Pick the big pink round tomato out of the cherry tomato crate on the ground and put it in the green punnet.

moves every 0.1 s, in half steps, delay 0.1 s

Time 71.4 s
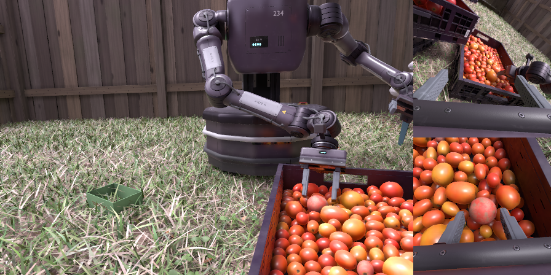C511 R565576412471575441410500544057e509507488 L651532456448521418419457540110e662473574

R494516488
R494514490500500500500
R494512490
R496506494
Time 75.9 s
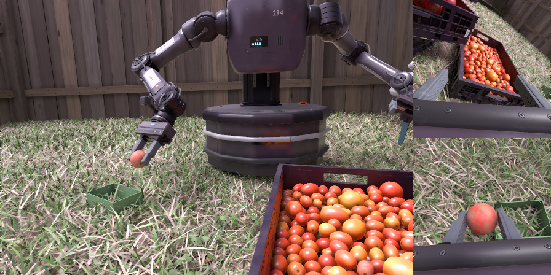C511 R442555437457567440419500558048e433479546 L651532456448521418419457540110e662473574

R414552520
R426556516e506510508
R448546512
R470532508
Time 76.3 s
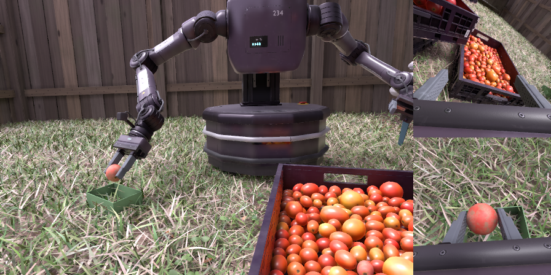C511 R423567441456567440420500559048e433480547 L651532456448521418419457540110e662473574

R486516504
hold
hold
hold
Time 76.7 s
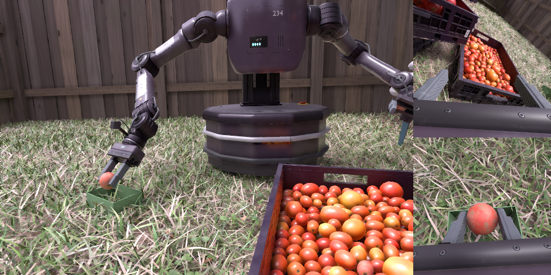C511 R422570442456567440420500560048e434481547 L651532456448521418419457540110e662473574

hold
hold
R500496500
hold
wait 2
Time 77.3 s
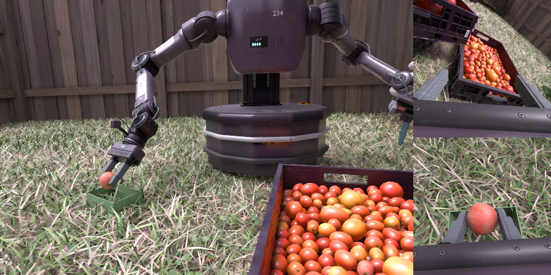C511 R422569441456567440420500560048e434481547 L651532456448521418419457540110e662473574

R500514500
R502532500
R502550502
R502558500498498498500
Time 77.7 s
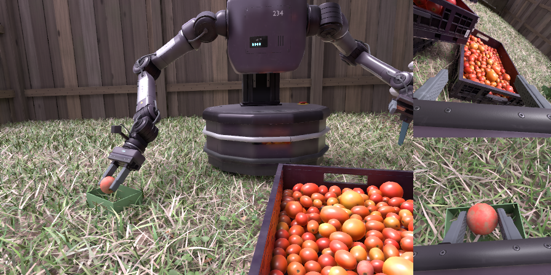C511 R422576442455567440420500560048e437486546 L651532456448521418419457540110e662473574

R502550500
R500534500500500500500
R500524502
R502516502
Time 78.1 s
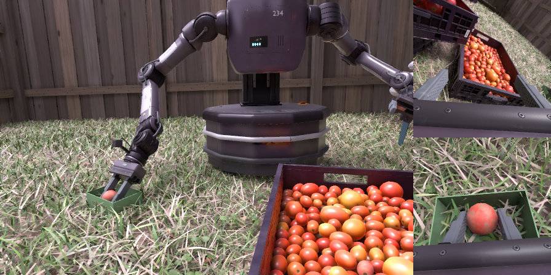C511 R422585442456567440419500559048e440492544 L651532456448521418419457540110e662473574

R500508500
hold
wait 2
R500498500500500500522
hold
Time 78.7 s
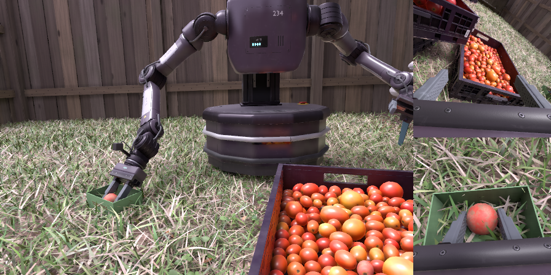C511 R422587442456567440419500559048e441493544 L651532456448521418419457540110e662473574

hold
hold
hold
hold
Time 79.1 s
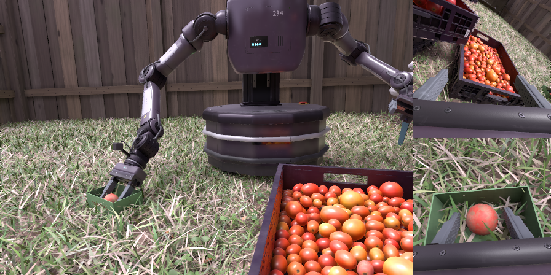C511 R422587441456567440419500559070e441493544 L651532456448521418419457540110e662473574

R502492502
R502480504
R504462508
R508444512
R512430518
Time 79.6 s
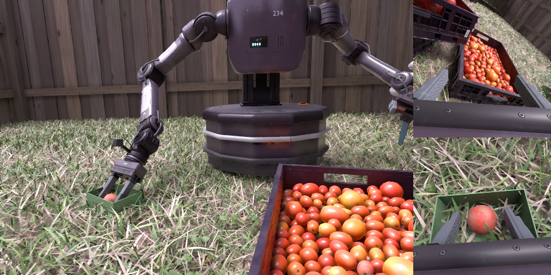C511 R423581443456567440419500559070e437486546 L651532456448521418419457540110e662473574

R514422522e466430518
R516420524e466422512
R516424524e466414500
R516438520
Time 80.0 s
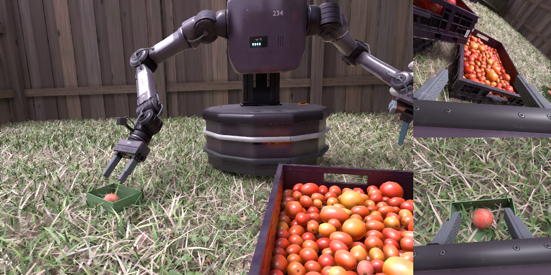C511 R426564448456567440419500559070e429469549 L651532456448521418419457540110e662473574

R514456514
R508474508
hold
hold
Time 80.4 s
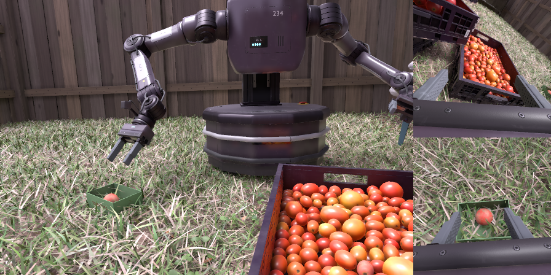C511 R429555451456567440419501559070e427462549 L651532456448521418419457540110e662473574

hold
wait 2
R498500502
hold
hold
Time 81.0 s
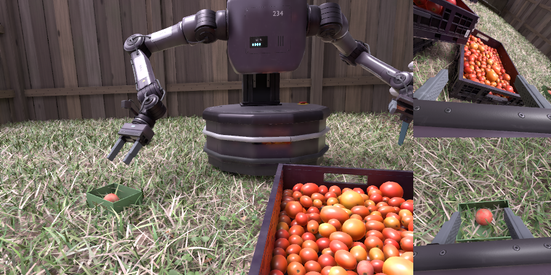C511 R428556451456567440419500559070e427462549 L651532456448521418419457540110e662473574

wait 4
R500498502
hold
hold
hold
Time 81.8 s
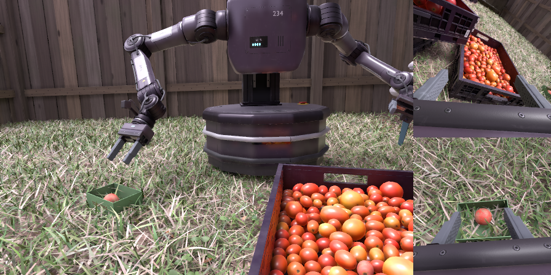C511 R428556451456567440419500559070e427462549 L651532456448521418419457540110e662473574

hold
hold
hold
hold
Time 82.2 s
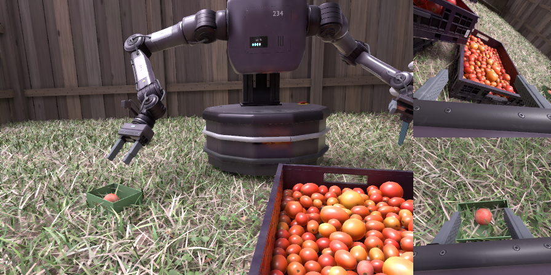C511 R428555451456567440419500559070e427462549 L651532456448521418419457540110e662473574

hold
hold
hold
hold
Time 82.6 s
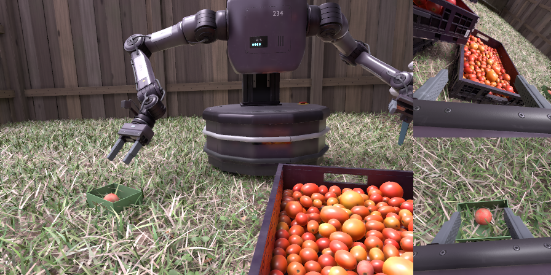C511 R428555451456567440419500559070e427462549 L651532456448521418419457540110e662473574

done
